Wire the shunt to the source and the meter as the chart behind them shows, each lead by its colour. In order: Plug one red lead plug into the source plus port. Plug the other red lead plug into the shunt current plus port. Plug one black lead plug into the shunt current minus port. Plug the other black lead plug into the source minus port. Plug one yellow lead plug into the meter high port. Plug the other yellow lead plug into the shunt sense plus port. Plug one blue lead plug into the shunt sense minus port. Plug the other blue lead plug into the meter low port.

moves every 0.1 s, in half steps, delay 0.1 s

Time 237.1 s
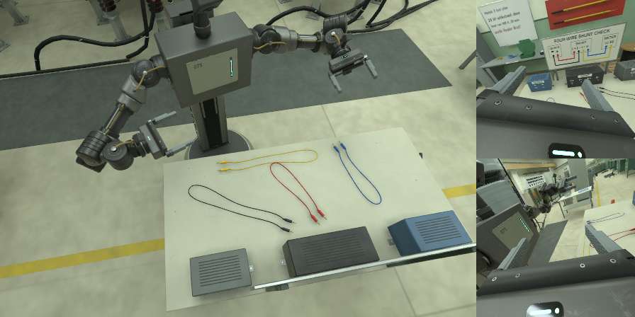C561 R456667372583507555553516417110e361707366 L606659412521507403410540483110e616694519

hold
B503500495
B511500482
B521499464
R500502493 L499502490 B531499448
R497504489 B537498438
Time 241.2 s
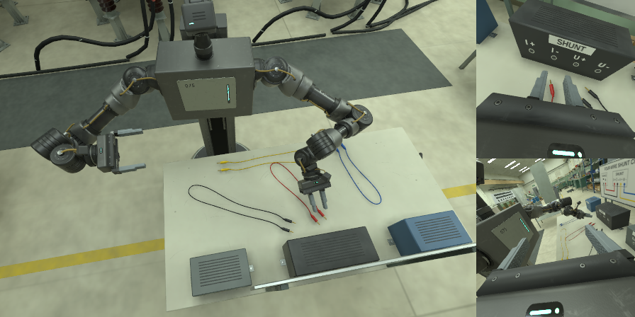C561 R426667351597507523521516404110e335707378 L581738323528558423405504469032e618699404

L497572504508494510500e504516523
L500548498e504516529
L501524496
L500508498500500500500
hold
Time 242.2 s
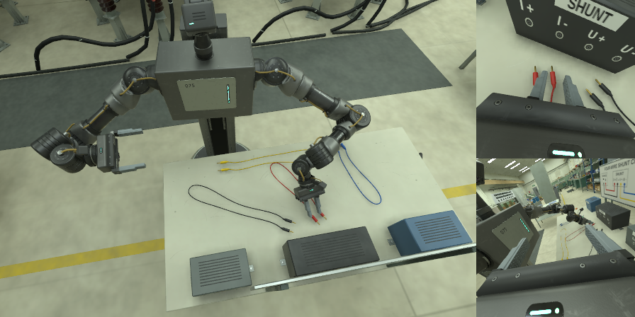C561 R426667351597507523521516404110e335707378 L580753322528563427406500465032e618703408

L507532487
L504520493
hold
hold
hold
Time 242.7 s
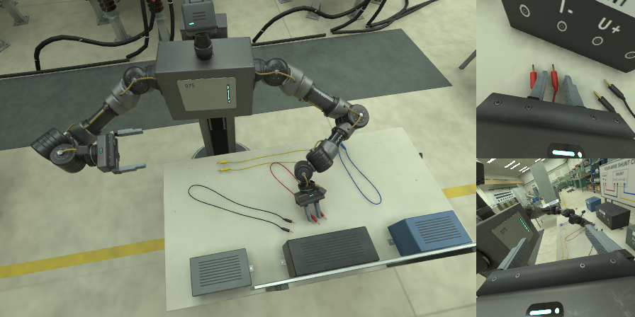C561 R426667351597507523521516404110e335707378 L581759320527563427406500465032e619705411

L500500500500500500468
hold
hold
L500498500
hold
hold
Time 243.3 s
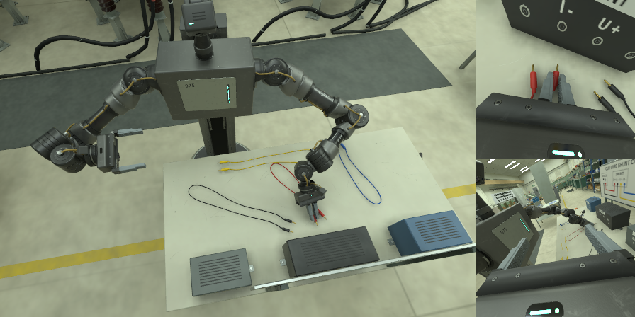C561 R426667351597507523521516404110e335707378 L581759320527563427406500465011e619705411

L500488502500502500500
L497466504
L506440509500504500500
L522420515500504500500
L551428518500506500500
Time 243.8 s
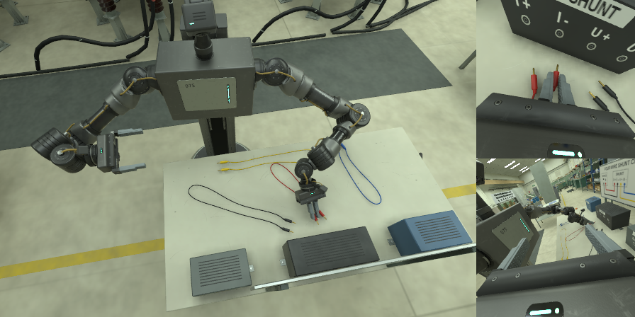C561 R426667351597507523521516404110e335707378 L581753321526562426406500467011e619703411

L582452520
L606478523502506500500
L614492523500506500500
L614496521498508500500
L614498521498506500500
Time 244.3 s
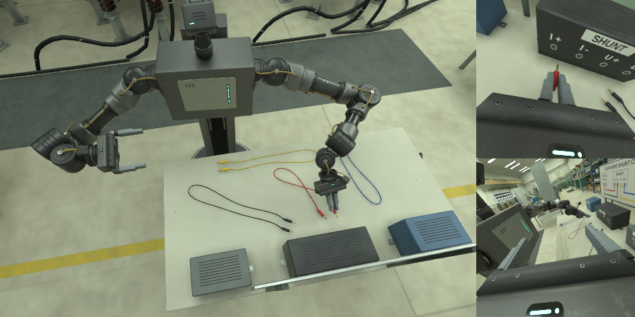C561 R426667352597507523521516404110e335707378 L600743325523563426404500471011e627689426

L616498521498506500500
L616500521500506500500
L616500521500506500500
L616500521500506500500
L616500523500506500500
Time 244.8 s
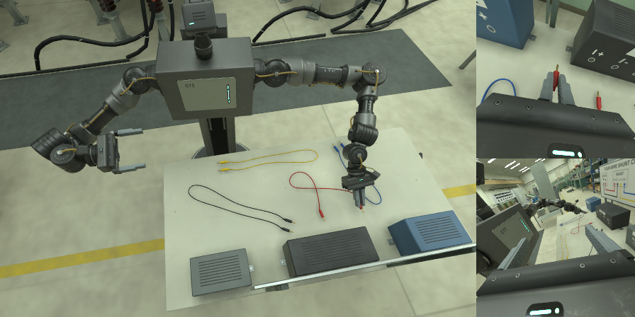C561 R426667352597507523521516404110e335707378 L627743330519563424403500476011e630676440

L616500523
L616500521500504500500
L615502519500504500500
L606508511500506500500
L589518495
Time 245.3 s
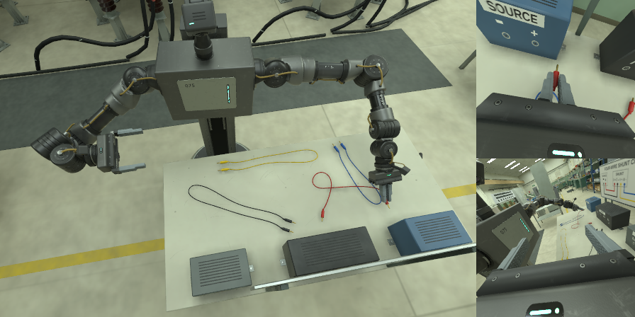C561 R426667351597507523521516404110e335707378 L655743335515563424402500480011e630672443

L564524484
L535524476
L514516480498500498500
L502508488
hold
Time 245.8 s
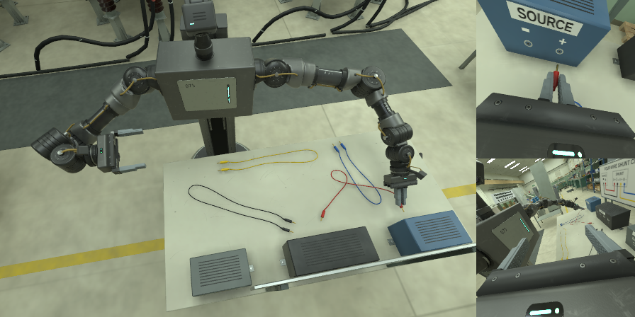C561 R426667351597507523521516404110e335707378 L669748332514562423402499482011e630681437

hold
hold
hold
L503500484502498500500
L504498468
L506498460502498500500
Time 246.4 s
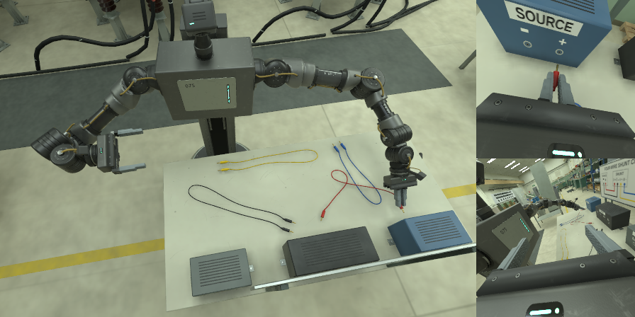C561 R426667352597507523521516404110e335707378 L669748331514562423402500482011e629682436

L507500465
L505500473
L505500475
L505498473
L505500473
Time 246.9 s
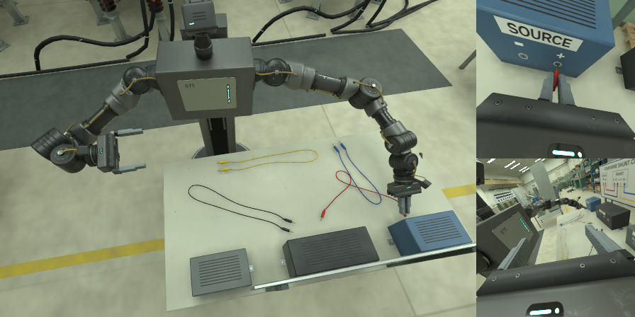C561 R426667351597507523521516404110e335707378 L670748323515563424402500481011e628687428

L506498469
L506498469
L505498475
L504500480
L501498494
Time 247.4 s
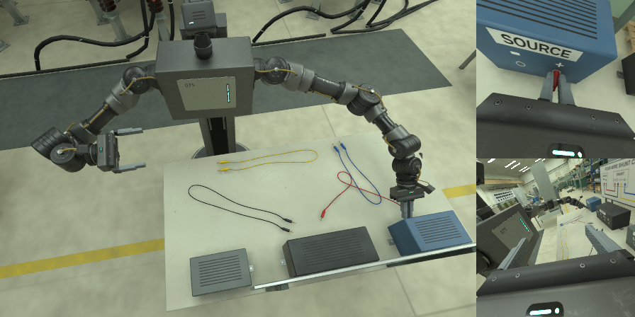C561 R426667352597507523521516404110e335707378 L671748319514564425402500481011e626689421

L499498504
L497498505
L499498506
L497498504
hold
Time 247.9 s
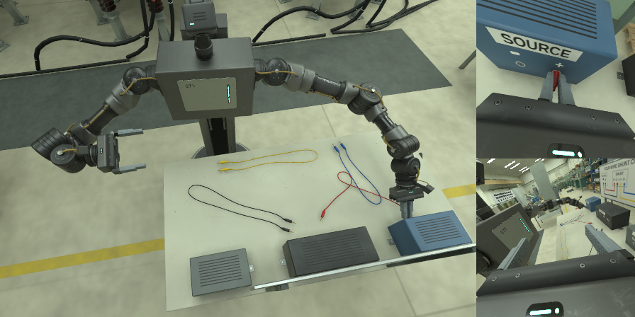C561 R426667351597507523521516404110e335707378 L671748319515563424402500480011e627689423

hold
R500500500 L499498504500500500521
hold
hold
L498498502
hold
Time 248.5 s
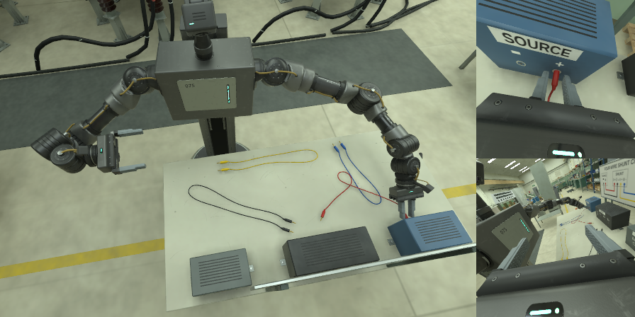C561 R426667351597507523521516404110e335707378 L671748320515563424402500480032e627689424

R500500500
L495490507500504500500
L488470520500512500500
L467456530500520500500
L436454534500528500500
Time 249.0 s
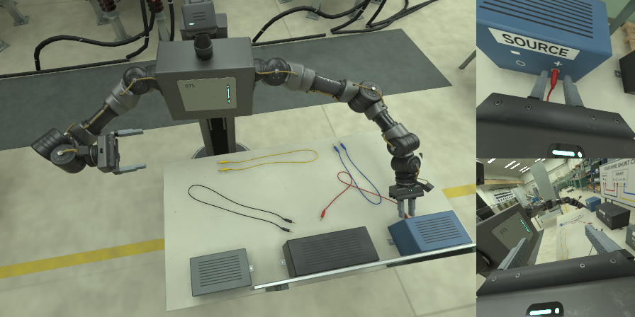C561 R427667351597507523521516404110e335707378 L670746321513563424401500483032e627687426

L402470529502532502500
L384486520502534502500
L376502510502532500500
L374510507500530500500
L374512507500528500500
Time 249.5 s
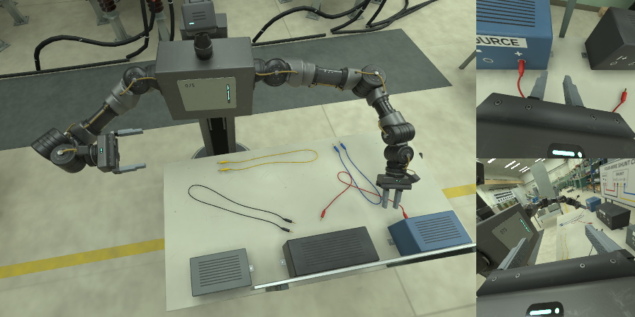C561 R426667351597507523521516404110e335707378 L648740327495564423400500507032e630678437

L372510509502530502500
L374510507502530500500
L374510507502530500500
L376512508500528500500
L376512508500528500500
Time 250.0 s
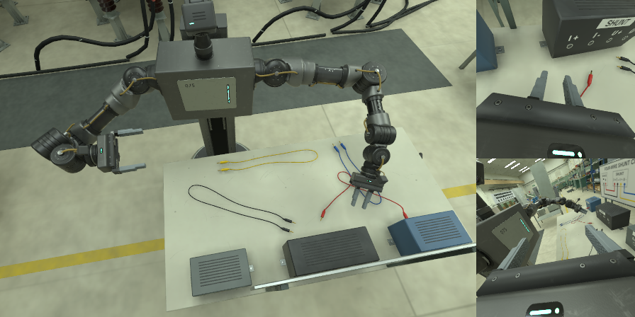C561 R426667351597507523521516404110e335707378 L619743329477565427405500530032e630677439

L387518506500526500500
L404528501502522500500
L431536496502514500500e495528473
R500500500 L459538492500508502500e496522479
L484526491
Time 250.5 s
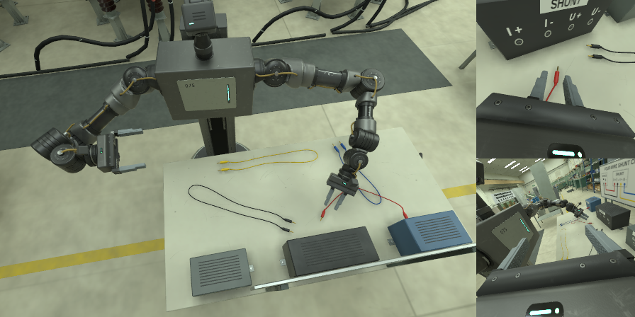C561 R426667351597507523521516404110e335707378 L594748329464565433412500547032e629682435

L496514497500502500500
hold
hold
hold
L498516491500496500500
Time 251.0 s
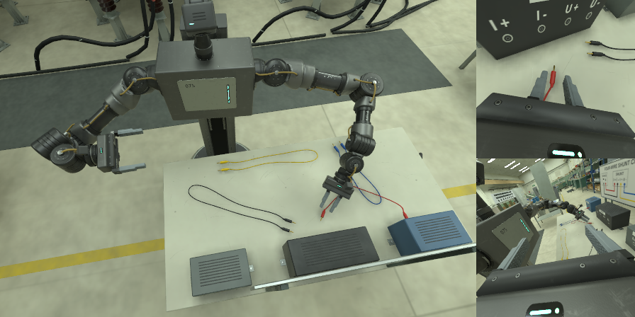C561 R426667351597507523521516404110e335707378 L592752328463565434413500549032e629684433

L495534485500494500500
L493542484
L496534487500496500500
L497520493
hold
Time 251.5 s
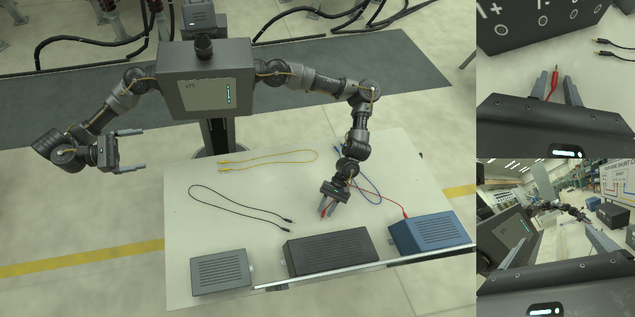C561 R426667351597507523521516404110e335707378 L591759325465565433411500546032e628689430

hold
hold
hold
L500500500500500500468
hold
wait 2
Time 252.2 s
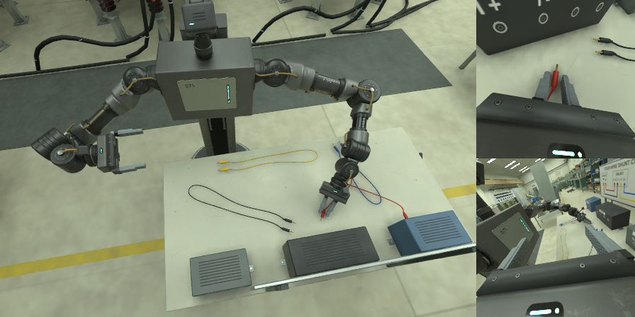C561 R426667351597507523521516404110e335707378 L591759325465565432411500546011e628689429

hold
hold
L502486502500498500500
L503462505500494500500
L509436506500486500500
L513418507500476500500
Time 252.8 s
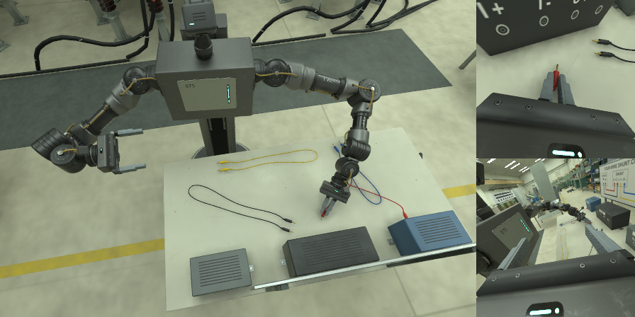C561 R426667351597507523521516404110e335707378 L591757326466565432410500544010e628688430

L519426506500468500500
L524452501500462500500
L527480499500460500500
L529494496500460500500
L529500498500460500500
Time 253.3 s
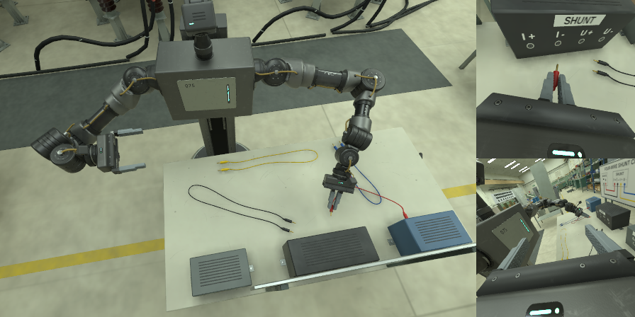C561 R426667352597507523521516404110e335707378 L596743327485565426402500520010e629681434

L529502498500458500500
L526506491500460500500
L527516479500466500500
L522524472500476500500
L516526471500486500500
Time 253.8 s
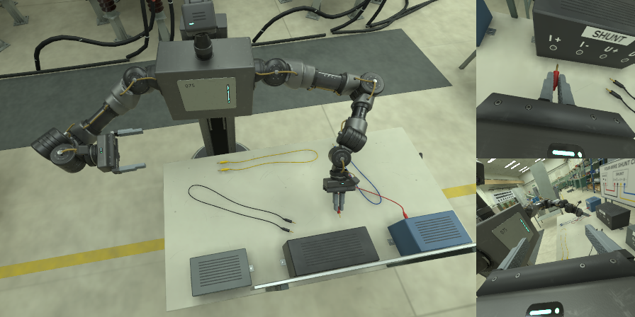C561 R426667352597507523521516404110e335707378 L603744325508565424401500488010e629684431

L509518477
L502510488
hold
hold
hold
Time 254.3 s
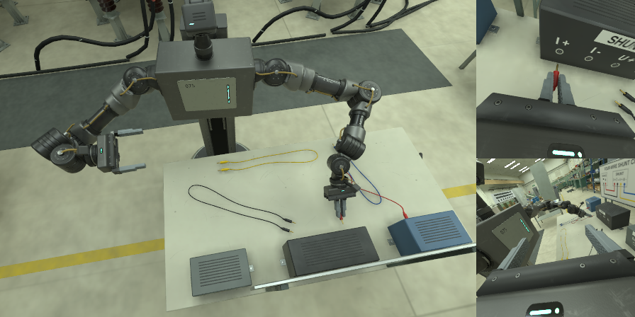C561 R426667351597507523521516404110e335707378 L605748320513565425402499482010e627689427

hold
L503498484
L506498471500498498500
L506500462
L505502466
L506500471
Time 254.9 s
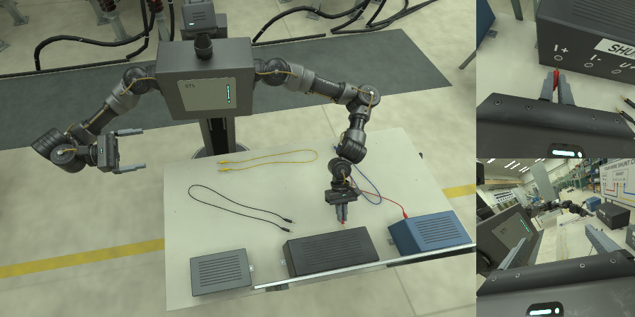C561 R426667351597507523521516404110e335707378 L606748315514565425402500482010e626691423

L505498475
L503498474
L504498472
L504498468
L506498469
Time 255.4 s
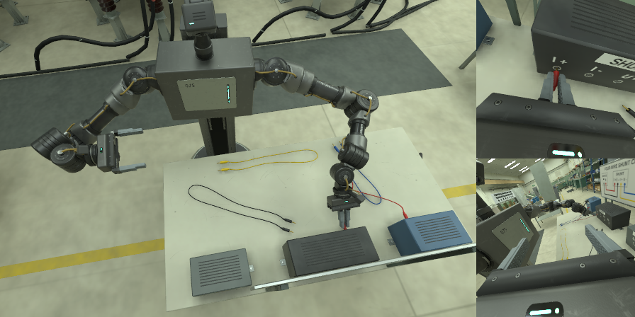C561 R426667352597507523521516404110e335707378 L607748309514565426402500481010e625694418

L505498475
L504500482
L501498496
L499498506
L496498507
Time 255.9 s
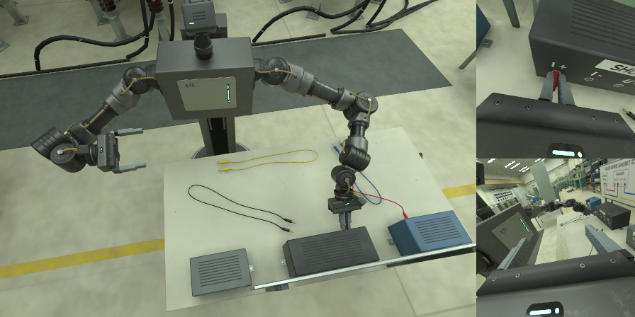C561 R426667352597507523521516404110e335707378 L607748307514566426402501482010e624694416

L498498508
L497498505
hold
hold
L499498506500500502522
L497498505
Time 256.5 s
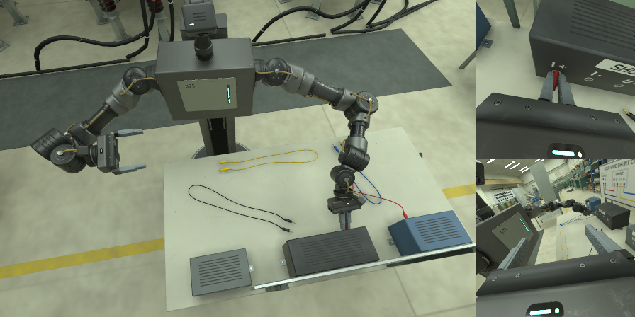C561 R426667351597507523521516404110e335707378 L607748307515565425402500481010e624694417

hold
hold
hold
hold
L498490508502496500500
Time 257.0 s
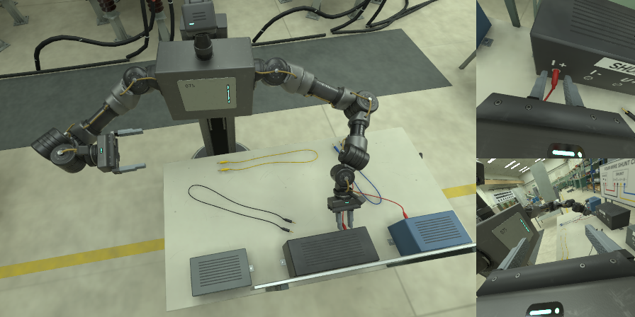C561 R426667351597507523521516404110e335707378 L607748308514565425402500481032e624694418

L496472520504490501500
L486458528506480501500
L471458533508470502500
L451470529510464502500
L435486520511462504500e456498385
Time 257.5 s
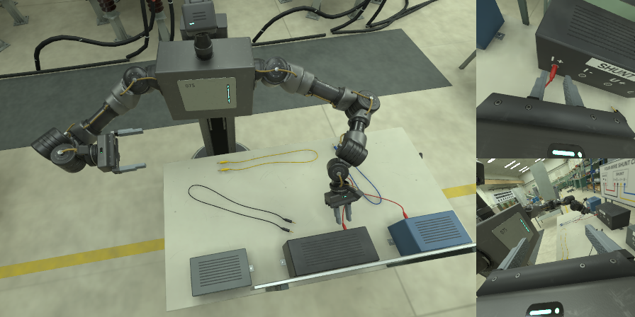C561 R426667352597507523521516404110e335707378 L603741314524568431405499467032e624692415

L429498506509466504500e449472369
L443500501506472501500e453428380
L459502502506478501500e460404404
L468502506506480501500e462396415
L466504507505482503500e453402419
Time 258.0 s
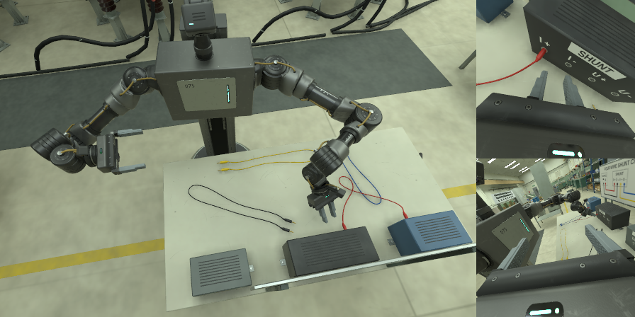C561 R426667351597507523521516404110e335707378 L590741316536572441415499447032e615682391

L452506507507476504500e420396402
L435508507509468506500e386390387
L423506507509462506500e364400387
L418506510509460506500e356424402
L416508512509458508500e359452419
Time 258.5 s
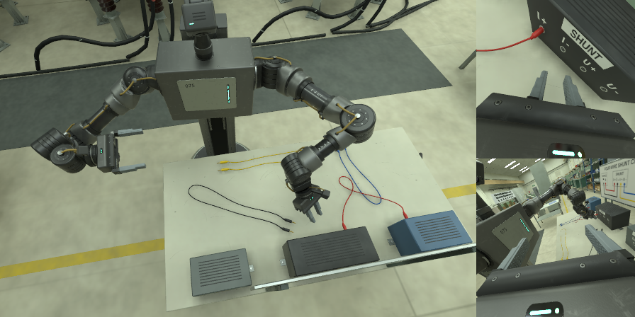C561 R426667351597507523521516404110e335707378 L574742317547577456432499426032e588655364

L414510511509458508500e370458437
L414512511508460510500e373468450
L414512509506462509500e379470462
L425520507504464509500e398484471
L440532506504468509500e415502477
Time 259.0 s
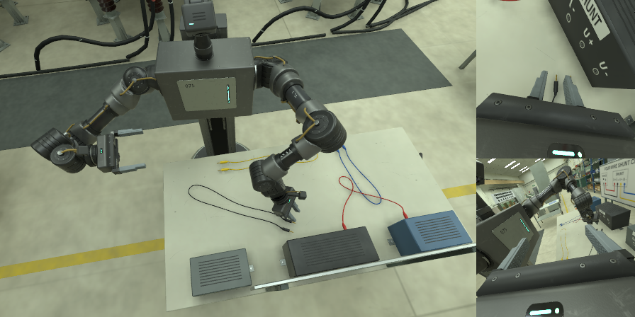C561 R426667351597507523521516404110e335707378 L557745320552582475457500410032e564648354

L467540502503480507500e444510485
L490538498502490502500e469516490
L502524498e489510496
L502512500
hold
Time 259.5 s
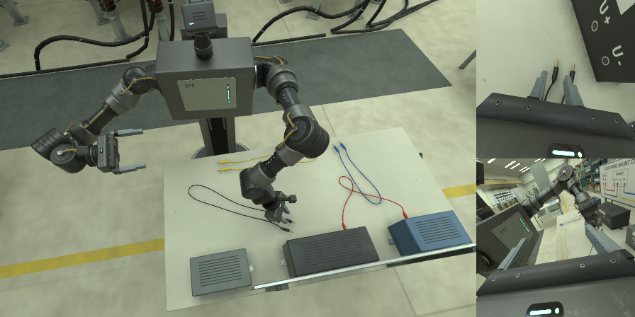C561 R426667351597507523521516404110e335707378 L551752320552584483469500405032e551650350

hold
hold
L511518496500502502500
L518534493500504500500
L520542494502504500500
L513534495500504500500
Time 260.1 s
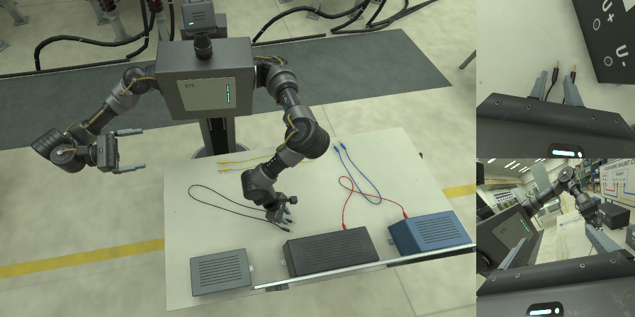C561 R426667351597507523521516404110e335707378 L552755319552584482468500405032e552652350

L507520497
hold
hold
hold
hold
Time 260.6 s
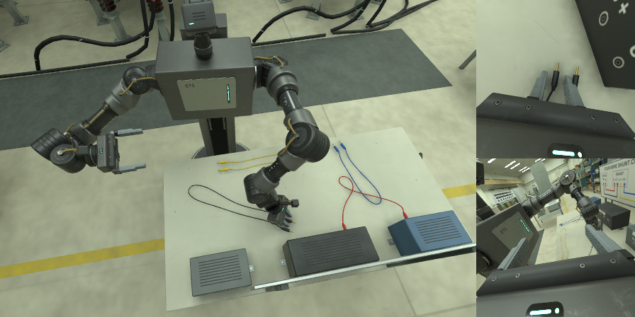C561 R426667351597507523521516404110e335707378 L554760318551584481466500406032e553656349

L500500500500500500468
hold
hold
hold
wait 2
L500486500500502500500
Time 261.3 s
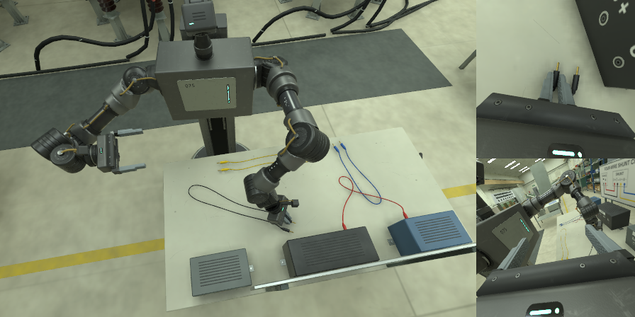C561 R426667351597507523521516404110e335707378 L554760318551584481466500406011e553656349

L496464501500508500500
L498440502500516500500
L502426502500526500500
L518432504500534500500e543432529
L532456504500538500500e563454531
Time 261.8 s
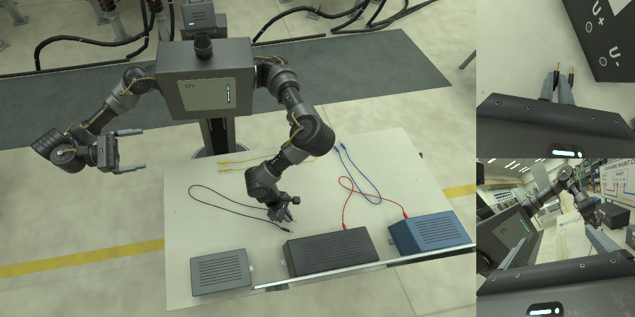C561 R426667351597507523521516404110e335707378 L554750318549584476457500410011e556648352

L545478507502538500500e587482534
L550494506502538500500e607508538
L552498504500540500500e615520546
L552500506500540500500e618528554
L552498506498540500500e623530567
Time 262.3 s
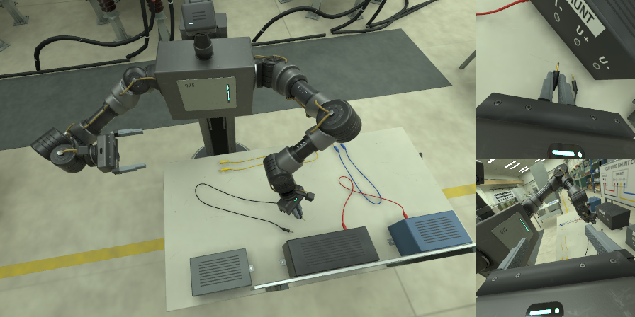C561 R426667351597507523521516404110e335707378 L563744320539584463431500427011e576644360

L552498506500540502500e621538577
L551500508500540500500e621542589
L553500509500540500500e615552598
L551500508498540500500e604552604
L552498506500540500500e591550606
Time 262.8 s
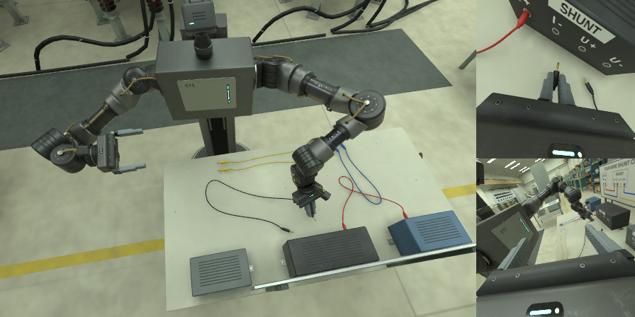C561 R426667351597507523521516404110e335707378 L575744321525584452411500453011e604653378

L547504499500538500500e569538593
L544514486500534500500e547530571
L533522476498524500500
L522524472498514500500
L510518480
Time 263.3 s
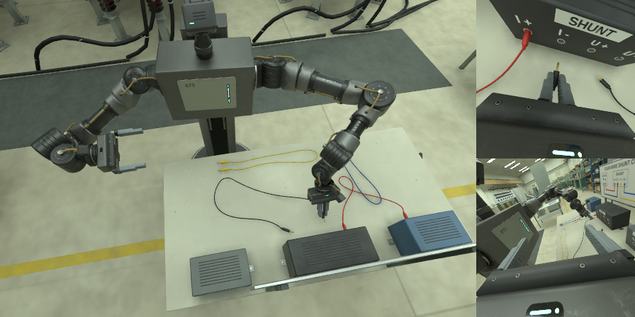C561 R426667352597507523521516404110e335707378 L587747319511584447402500481011e619662397

L502508488
hold
hold
hold
hold
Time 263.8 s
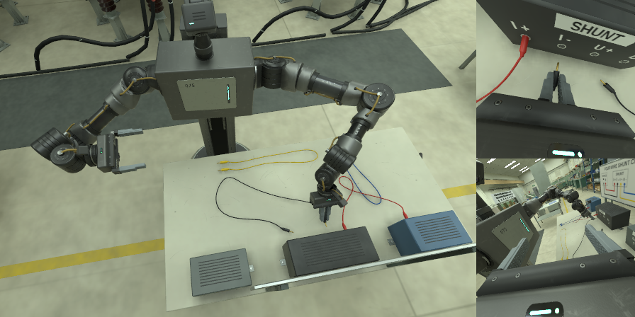C561 R426667351597507523521516404110e335707378 L588749317510584446402500482011e618663396

L503500484
L504500468
L506500460
L505498464
L505498473
L505498475
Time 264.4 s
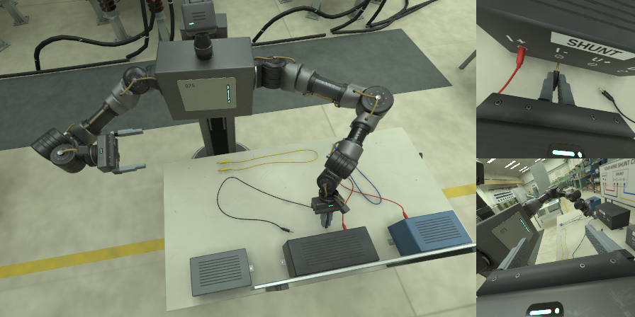C561 R426667351597507523521516404110e335707378 L588749311510584447402500482011e616663392

L505500475
L506500471
L506500469
L506500469
L506500473
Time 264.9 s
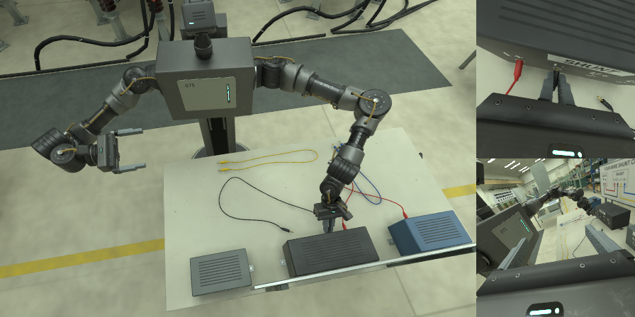C561 R426667352597507523521516404110e335707378 L590749305510584447402500482011e614663389

L504500480
L501498494
L499498504
L499498506
hold
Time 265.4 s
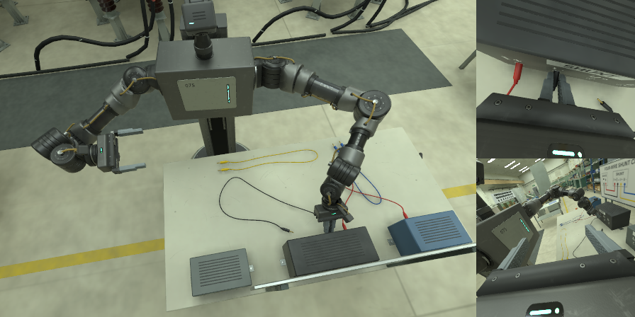C561 R426667351597507523521516404110e335707378 L590749304510584447402500482011e614664388

hold
L497498504500502500521
hold
hold
hold
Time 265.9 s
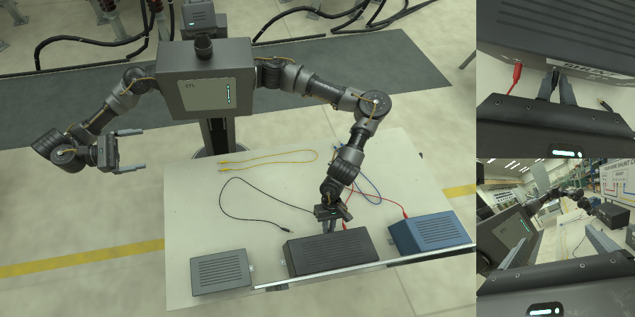C561 R426667351597507523521516404110e335707378 L590749305510584446402500483023e614664389

L500496502500498502500
L498482510496492499500
L492464521494484499500e502476509
L476454528490476498500
L460460529489470496500
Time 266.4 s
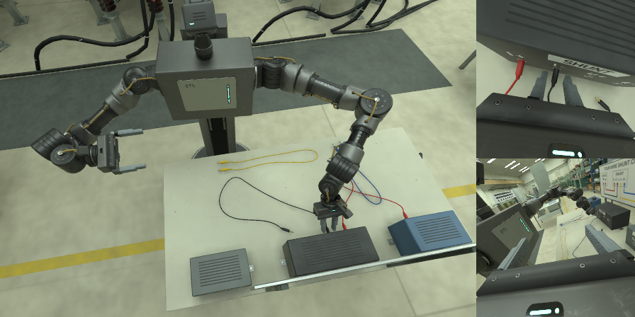C561 R427667351597507523521516404110e335707378 L589746307512583445402500478032e615662390

L439478518487466493500
L427496508485462493500
L416508502485462493500
L412512501485462491500e349480368
L410512502488462489500e311472366
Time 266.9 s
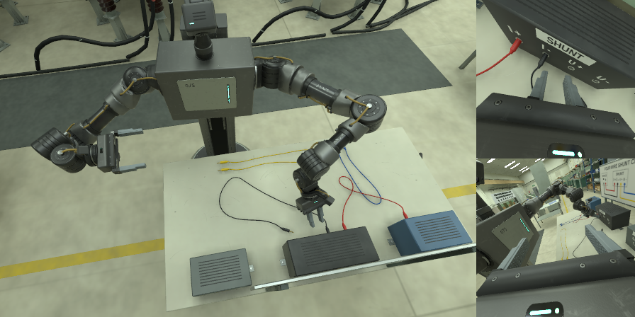C561 R426667351597507523521516404110e335707378 L576741311531576442412500452032e602658375

L412510503488462487500e291470385
L414510503488462487500e280478409
L418514502488462487500e274482436
L430524502488466487500e296500459
L445534499492470490500e333518479
